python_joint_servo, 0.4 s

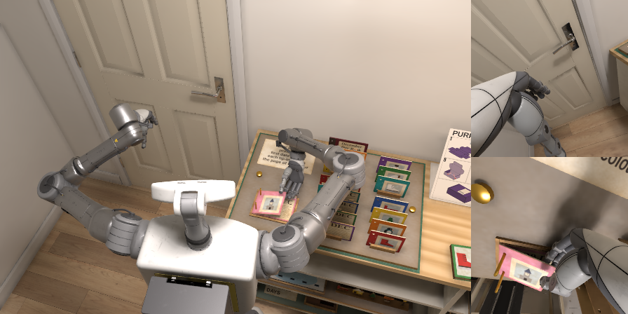R joints 71 45 -84 79 122 -98 76, 516 -192 66, -91 37 -17, 4 -33 -94, 17, tips 16 33 134, 25 68 136, 7 66 135, -11 67 131. L joints 39 68 -18 131 60 -94 55, 585 336 290, 0 0 -100, -100 0 0, 104, tips 9 10 133, 25 -112 135, 7 -113 135, -11 -113 131. Torso joints 715. Base. Camera -467 -243 1523, 61 14 -78, 15 -99 -6
right.servo_j([1.247, 0.791, -1.472, 1.376, 2.138, -1.709, 1.323])
right.gripper.move(0.017)
right.move_thumb(0.016, 0.033, 0.134)
right.move_index(0.025, 0.068, 0.136)
right.move_middle(0.007, 0.066, 0.135)
right.move_ring(-0.011, 0.067, 0.131)
left.servo_j([0.687, 1.194, -0.322, 2.280, 1.048, -1.643, 0.956])
left.gripper.move(0.104)
left.move_thumb(0.009, 0.010, 0.133)
left.move_index(0.025, -0.112, 0.135)
left.move_middle(0.007, -0.113, 0.135)
left.move_ring(-0.011, -0.113, 0.131)
torso.move(0.715)
base.move(0.000, 0.000, 0.000)

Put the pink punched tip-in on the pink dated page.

right.servo_j([1.249, 0.803, -1.469, 1.386, 2.141, -1.713, 1.322])
right.gripper.move(0.018)
right.move_index(0.025, 0.068, 0.135)
right.move_middle(0.006, 0.068, 0.135)
right.move_ring(-0.011, 0.068, 0.131)
